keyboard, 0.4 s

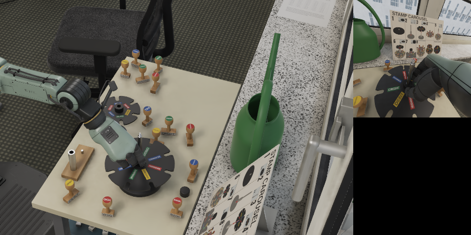R -64 1197 1055, 33 91 24, 58 0 -81, 15, tips 19 33 148, 21 79 149, 8 54 76, -13 52 68. Camera 2032, 3 70 71, 100 -4 0

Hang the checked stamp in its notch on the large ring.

> a43 r18 w30 k3 e4 j5 z12 thumb 0 -8 0 index -1 8 0 middle 0 0 9 ring 0 -4 10
